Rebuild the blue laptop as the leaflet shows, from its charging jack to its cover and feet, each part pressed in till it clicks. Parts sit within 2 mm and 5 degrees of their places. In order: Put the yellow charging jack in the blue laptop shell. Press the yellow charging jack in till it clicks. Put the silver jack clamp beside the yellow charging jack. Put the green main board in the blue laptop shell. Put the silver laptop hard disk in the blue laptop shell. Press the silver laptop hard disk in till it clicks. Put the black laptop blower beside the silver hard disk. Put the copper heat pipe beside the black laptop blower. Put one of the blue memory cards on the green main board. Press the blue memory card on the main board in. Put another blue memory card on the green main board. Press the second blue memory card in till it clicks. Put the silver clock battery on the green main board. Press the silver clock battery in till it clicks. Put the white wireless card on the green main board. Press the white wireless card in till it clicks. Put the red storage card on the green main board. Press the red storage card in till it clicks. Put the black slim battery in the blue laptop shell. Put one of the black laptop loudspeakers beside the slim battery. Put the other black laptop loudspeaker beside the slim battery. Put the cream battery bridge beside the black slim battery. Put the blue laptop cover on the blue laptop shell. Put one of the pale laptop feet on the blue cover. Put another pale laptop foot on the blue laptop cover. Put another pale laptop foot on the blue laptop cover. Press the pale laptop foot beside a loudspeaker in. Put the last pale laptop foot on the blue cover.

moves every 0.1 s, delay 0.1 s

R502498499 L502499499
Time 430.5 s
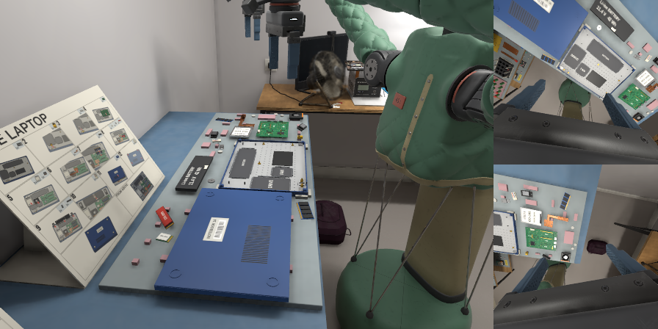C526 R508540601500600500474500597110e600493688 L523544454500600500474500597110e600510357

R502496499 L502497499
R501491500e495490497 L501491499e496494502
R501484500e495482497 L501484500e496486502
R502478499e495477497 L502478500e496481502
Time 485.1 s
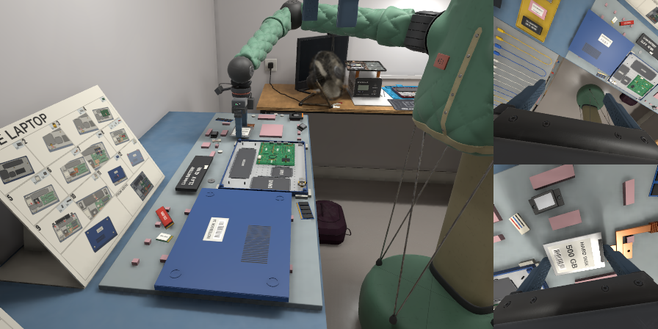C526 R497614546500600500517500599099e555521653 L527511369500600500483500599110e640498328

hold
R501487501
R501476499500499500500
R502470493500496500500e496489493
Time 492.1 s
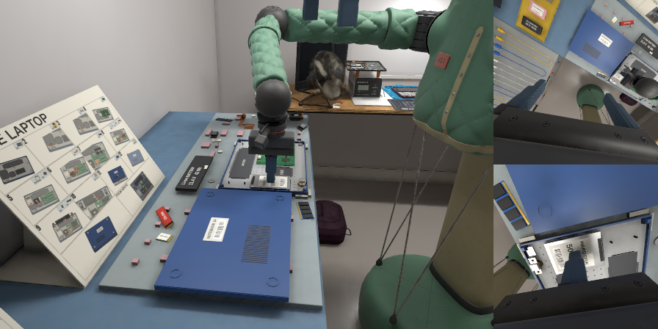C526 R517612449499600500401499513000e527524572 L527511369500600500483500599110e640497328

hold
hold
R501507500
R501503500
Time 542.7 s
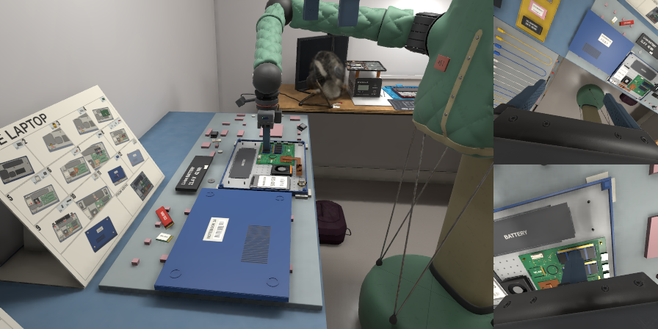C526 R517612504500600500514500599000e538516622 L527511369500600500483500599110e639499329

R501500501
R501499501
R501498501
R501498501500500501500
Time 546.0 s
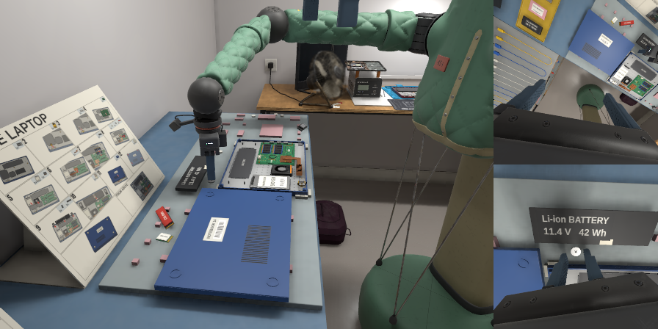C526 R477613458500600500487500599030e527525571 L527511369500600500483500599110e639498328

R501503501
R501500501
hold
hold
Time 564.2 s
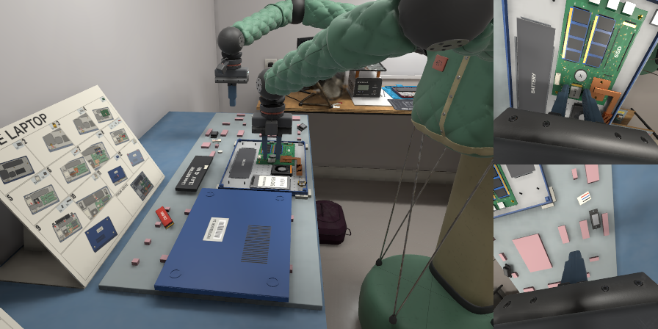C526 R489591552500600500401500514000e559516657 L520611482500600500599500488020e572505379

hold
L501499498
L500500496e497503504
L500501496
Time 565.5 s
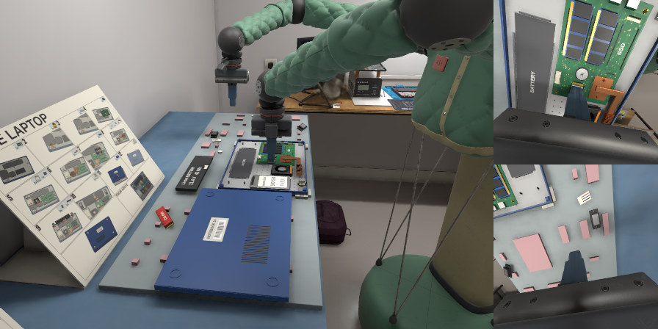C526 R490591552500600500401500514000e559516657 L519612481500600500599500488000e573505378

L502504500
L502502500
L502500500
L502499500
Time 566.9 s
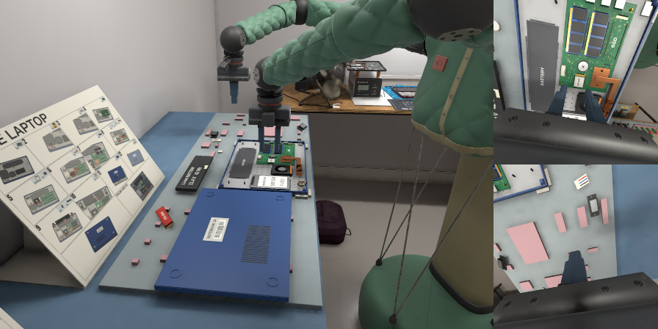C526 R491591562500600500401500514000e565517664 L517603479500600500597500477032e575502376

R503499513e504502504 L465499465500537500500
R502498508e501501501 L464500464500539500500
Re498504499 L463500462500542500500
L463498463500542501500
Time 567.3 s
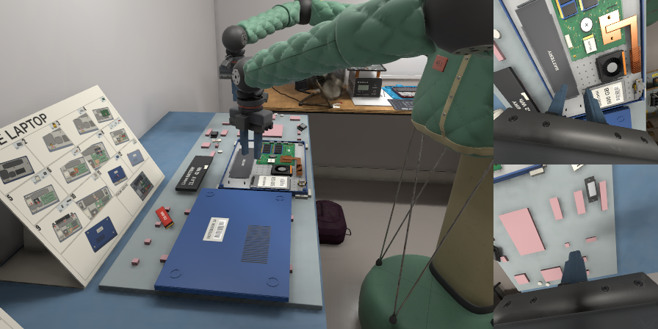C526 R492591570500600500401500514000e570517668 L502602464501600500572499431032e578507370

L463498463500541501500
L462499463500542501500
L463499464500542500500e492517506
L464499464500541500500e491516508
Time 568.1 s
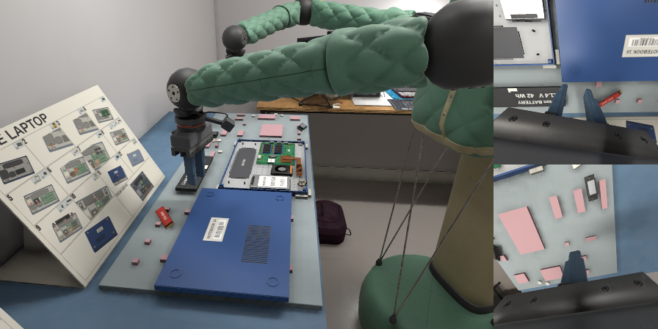C526 R492591570500600500401500514000e570518669 L469602432501600500455500411032e577518369

L471501471500533501500
L477503477500527501500
L486510485499518500500
L493515491499510501500
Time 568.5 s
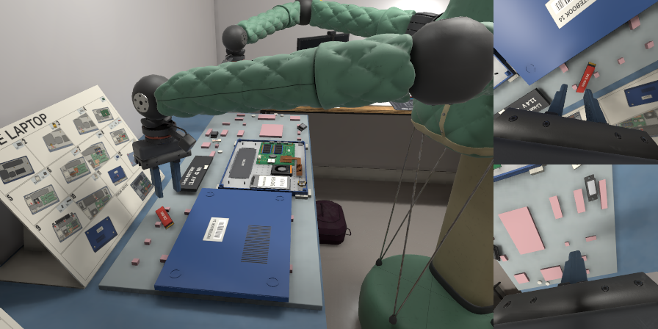C526 R492591570500600500401500514000e570518669 L456603419501600500417501444032e573524373

L498514497500504501500
L500510498
L500504499
L501501500
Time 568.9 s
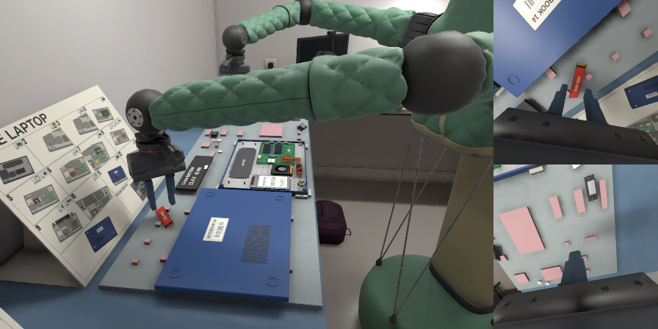C526 R492591570500600500401500514000e570518669 L454609416500600500413500451032e572528374

hold
hold
hold
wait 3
L502507499
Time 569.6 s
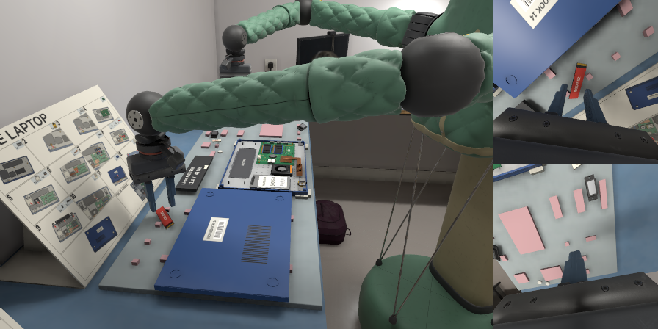C526 R492591570500600500401500514000e570518669 L453610417500600500413500451032e572528374

L502515499
L502515499
L501509499
L501504499
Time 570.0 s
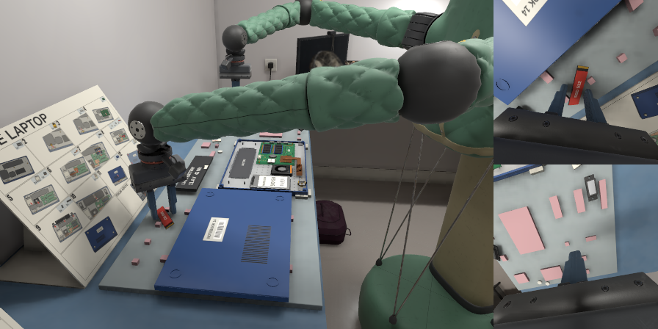C526 R492591570500600500401500514000e570518669 L454615416500600500413500451032e571531375

hold
hold
hold
L501498499500500500468
hold
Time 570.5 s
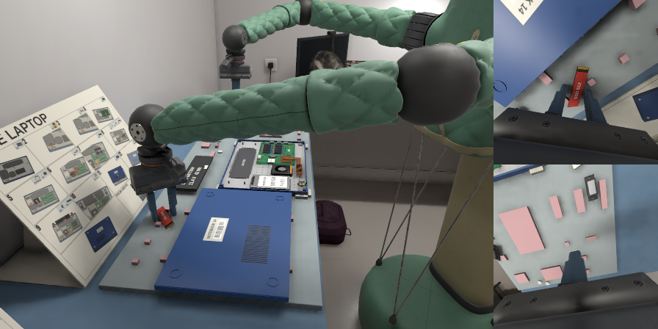C526 R492591570500600500401500514000e570518669 L454616416500600500413500451032e571531375

hold
hold
L502497499
L502489499
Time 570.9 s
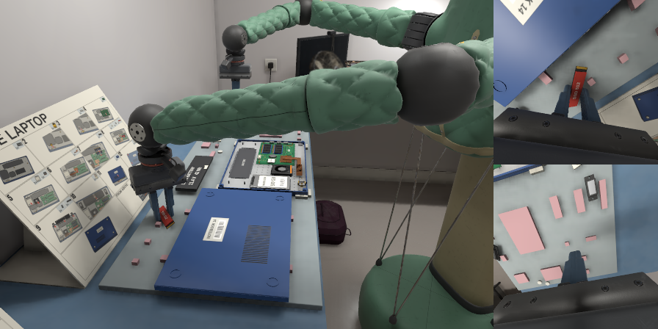C526 R492591570500600500401500514000e570518669 L454616416500600500413500451020e571531375

L502479500500500501500e496494507
L502474503499500502500e495490508
L502474506498500504500
L503482511496500507500
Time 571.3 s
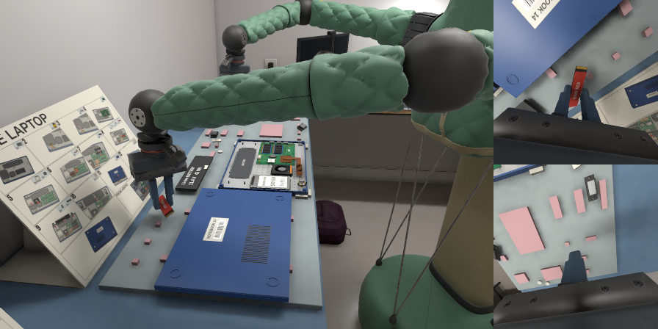C526 R492591570500600500401500514000e570518669 L454608417498600499413497451020e572526374

L504490515495500511500
L504495518493500513500
L505497519492500514500
L505497519493500513500
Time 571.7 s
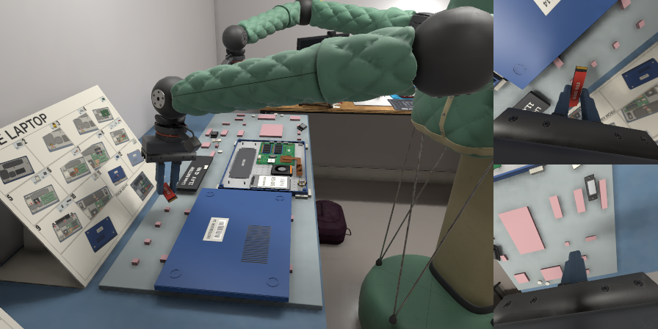C526 R492591570500600500401500514000e570518669 L455604425481598489415478452020e574520372

L505498516495500511500
L504503512496500508500
L502509507497500506500
L502517503
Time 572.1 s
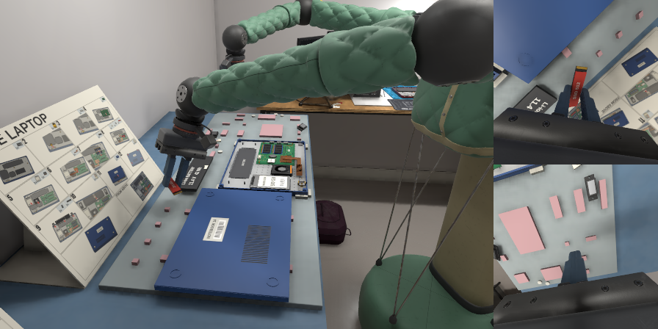C526 R492591570500600500401500514000e570518669 L456605431467592481419462455020e575516372

L502522501e492514509
L501518499500500501500
L501511499
L502504500
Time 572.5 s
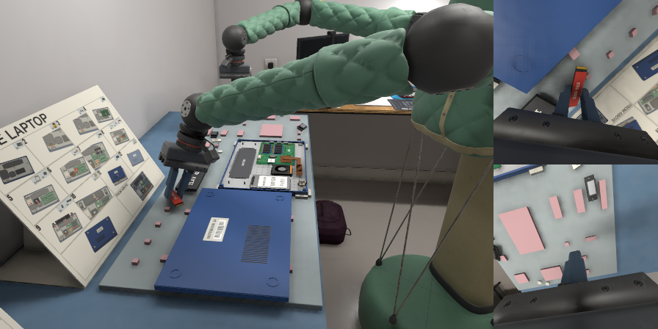C526 R492591570500600500401500514000e570518669 L456614432465592480420460455020e574519373

L502500500
hold
hold
L501500499503500494500
L501501499506500488500
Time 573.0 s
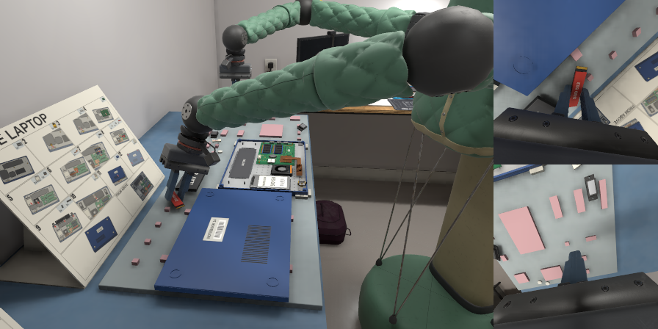C526 R492591570500600500401500514000e570518669 L456614432465592480420460455020e573520373

L501501499508500485500
L502501500508500485500
L503501500508500486500
L502499500508500487500
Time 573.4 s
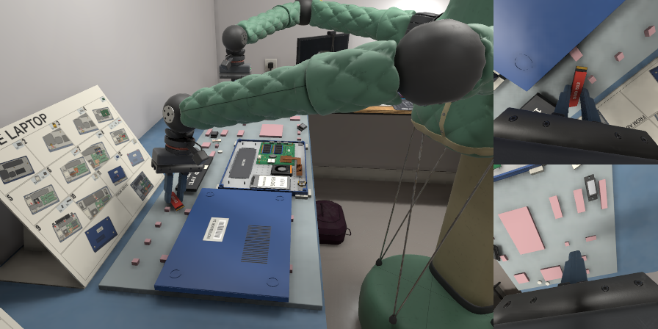C526 R492591570500600500401500514000e570518669 L456615432482598489415479452020e571525376

L502499499506500491500
L502499499503500495500
L501498499501500497500
L501498500
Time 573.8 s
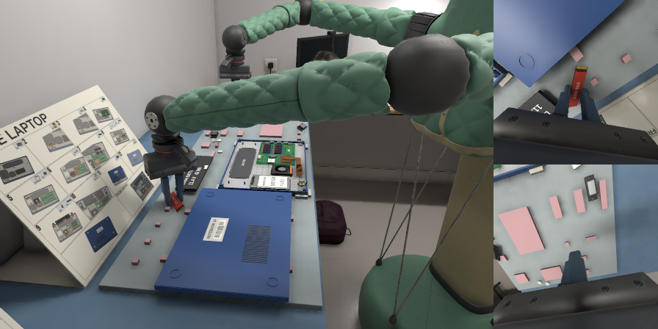C526 R492591570500600500401500514000e570518669 L456616432499600500413499451020e569529378

hold
hold
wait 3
L501499498
hold
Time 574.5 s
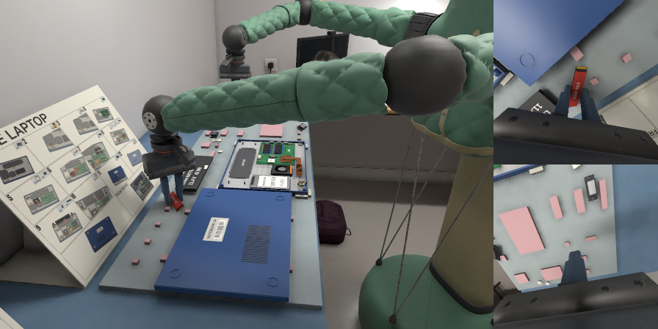C526 R492591570500600500401500514000e570518669 L456616432500600500413500451020e569529379

hold
hold
L502498499500500500510
L501498499500500500507
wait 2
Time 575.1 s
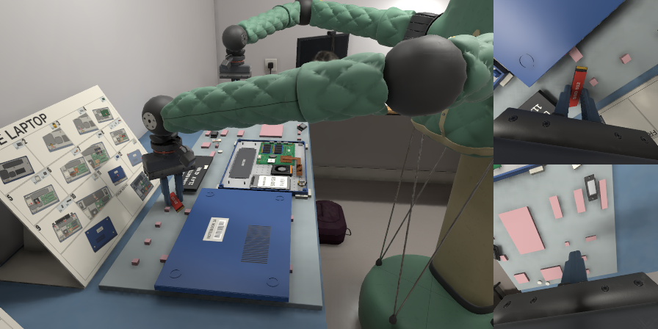C526 R492591570500600500401500514000e570518669 L456616432500600500413500451021e569529379

L502495499
L502488499
L502485499
L502487499
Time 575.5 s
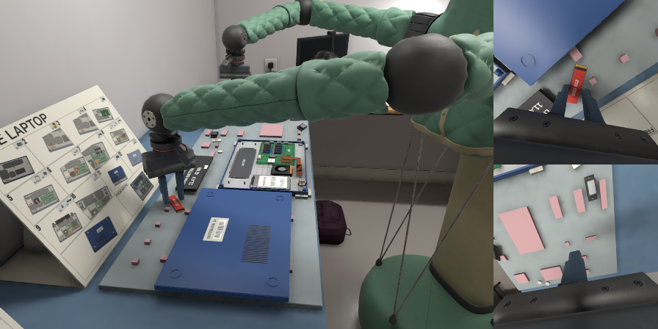C526 R492591570500600500401500514000e570518669 L456614432500600500413500451027e569528378

L501491499
L501494500
hold
hold
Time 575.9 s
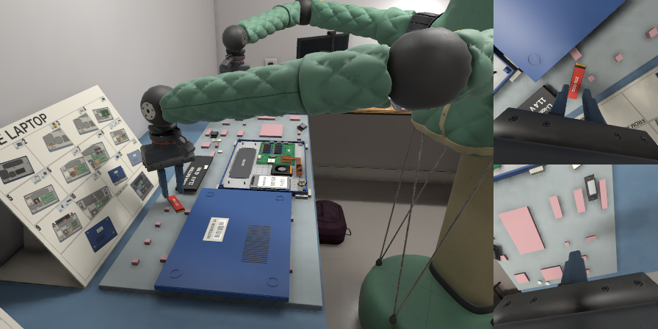C526 R492591570500600500401500514000e570518669 L456610432500600500413500451027e569526378

hold
L502506499500500500505
L502514499500501500500
L502514500
L501509500
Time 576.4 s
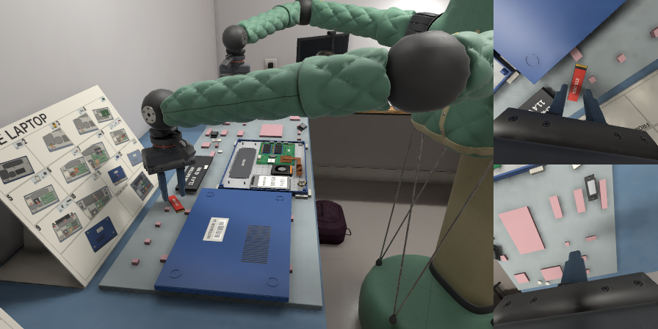C526 R492591570500600500401500514000e570518669 L457614432501600500412500452032e569528378

hold
L502500499
hold
hold
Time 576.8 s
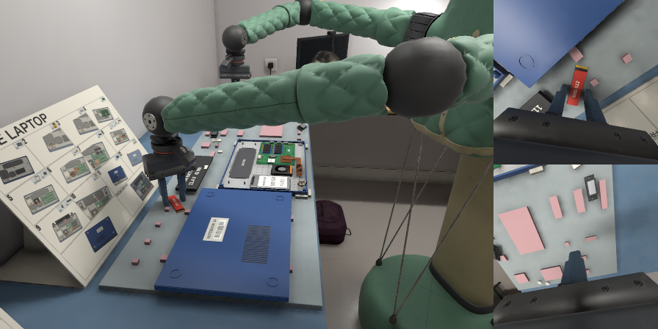C526 R492591570500600500401500514000e570518669 L457616432500600500412500452032e569530378

L501499499500500500468
hold
hold
hold
hold
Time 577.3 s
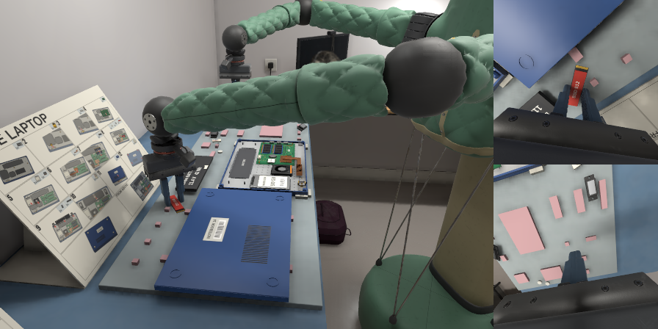C526 R492591570500600500401500514000e570518669 L457616432501600500412500452021e569530379

hold
L502496499
L502487500
L502477500e497493507
L505469503500497501500e498488505
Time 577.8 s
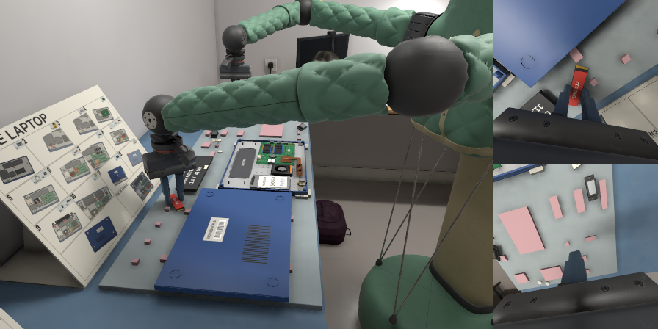C526 R492591570500600500401500514000e570518669 L457614432501600500412500452021e569529378

L509466506500492500500e499488504
L518475513500484500500e500489502
L527487521500477500500
L535496527500470500500
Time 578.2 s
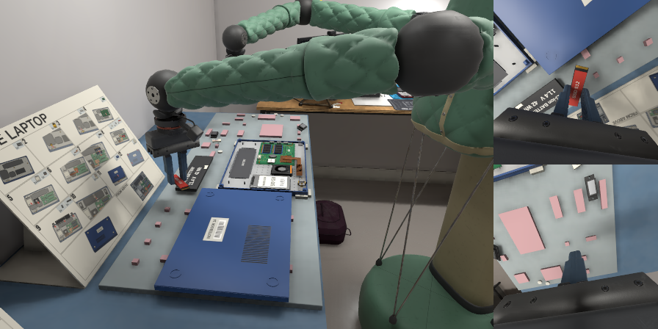C526 R492591570500600500401500514000e570518669 L461602435500600500420500441021e571520376

L539497531501464500500
L541498533501463500500
L542499534500463499500e499492504
L543499534500462499500e498491506
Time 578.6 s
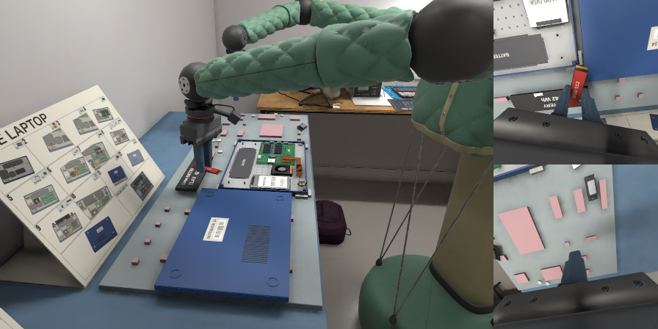C526 R492591570500600500401500514000e570518669 L476601449499600500458499409021e574515372

L543499534501462500500e497492507
L542498533501462500500
L542498533501463499500
L542499534500463499500
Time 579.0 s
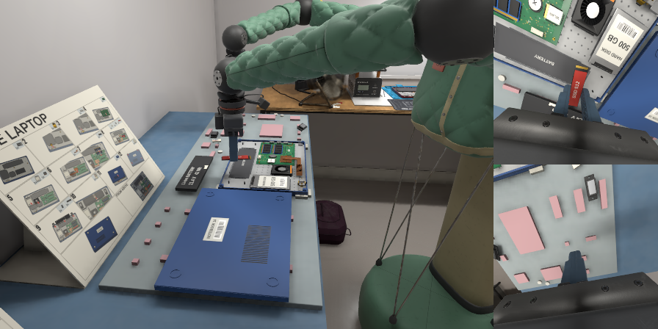C526 R492591570500600500401500514000e570518669 L495601465499600500515500401021e576509373

L542499533500463500500
L542499533500462500500e492489516
L541498533501462500500e491489519
L541498534501463499500e490491520
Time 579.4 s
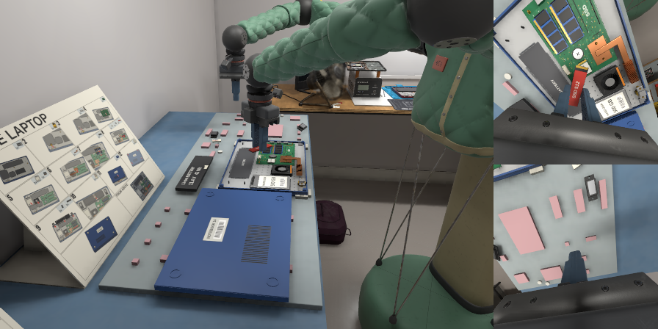C526 R492591570500600500401500514000e570518669 L513602480499600500567500425021e574503377

L540499531501465499500
L536501528500469500500
L529504522500474500500
L519509514501483499500
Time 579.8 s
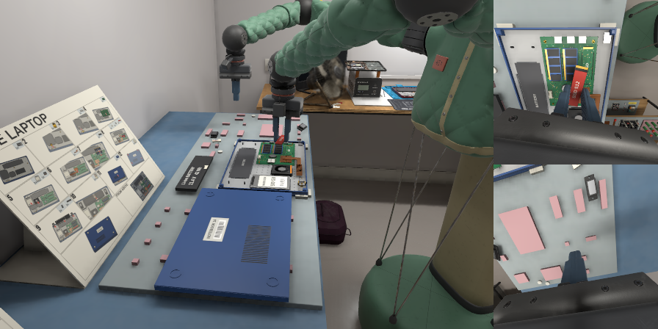C526 R492591570500600500401500514000e570518669 L529602495499600500595501469021e571497385

L511514507501491500500
L506514503500496500500
L503510501
L501506499
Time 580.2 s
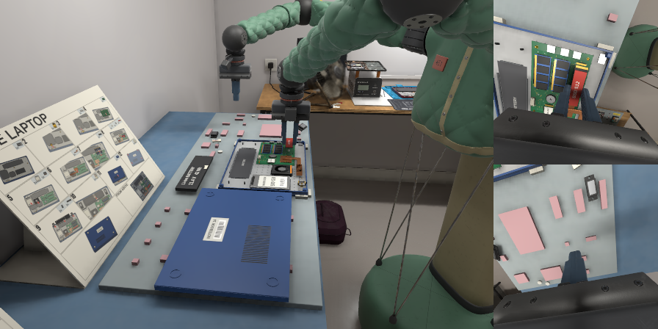C526 R492591570500600500401500514000e570518669 L534608499500600500599500486021e568499389

L501502499
hold
hold
hold
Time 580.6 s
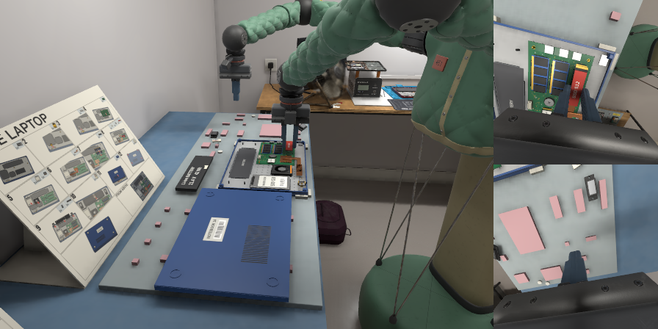C526 R492591570500600500401500514000e570518669 L534609499500600500599500486021e567500389

L501501499
L501504498500499500500
L501505499
L501504499
L501502499
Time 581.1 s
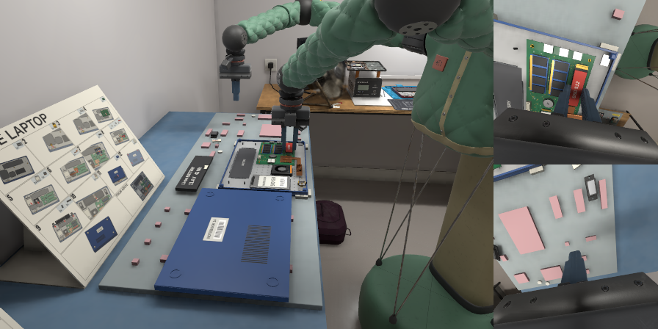C526 R492591570500600500401500514000e570518669 L534611499500600500599500487021e567501390

L501501499
hold
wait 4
L502499500
L503499500
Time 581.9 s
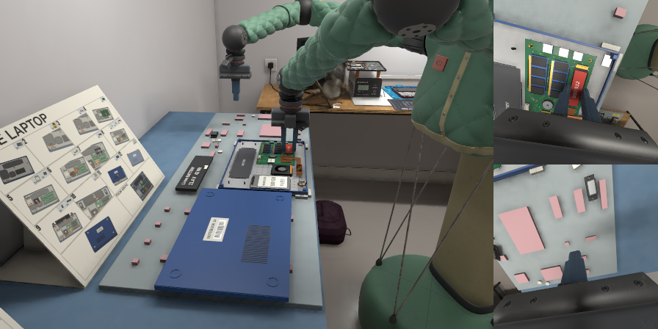C526 R492591570500600500401500514000e570518669 L534612499500600500599500487021e567502390

hold
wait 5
L502499500
Le497502505
L502498499
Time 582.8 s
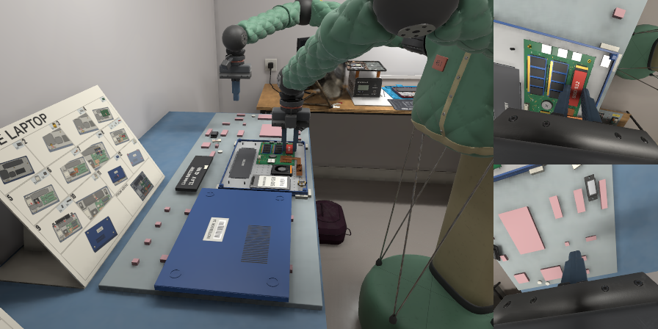C526 R492591570500600500401500514000e570518669 L535612499500600500599500487021e567502390

L502498499
hold
L502499499500500500510
L502498499500500500505
hold
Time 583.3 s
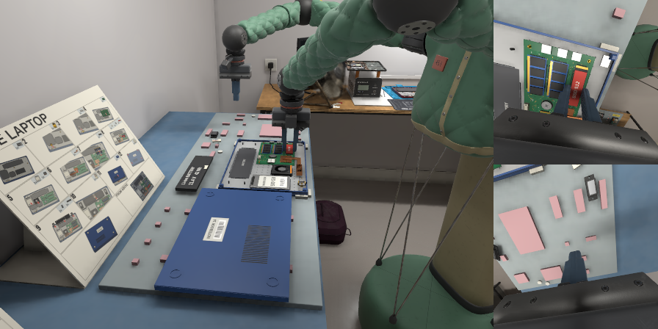C526 R492591570500600500401500514000e570518669 L535612499500600500599500487021e567501390

hold
hold
hold
hold
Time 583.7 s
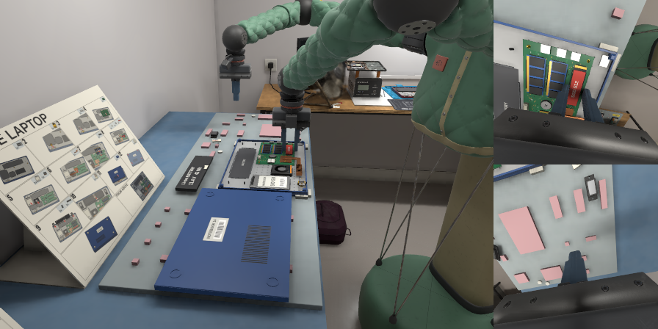C526 R492591570500600500401500514000e570518669 L535612499500600500599500487026e567501390

L501496500
L501493501
L501494503
L501497504
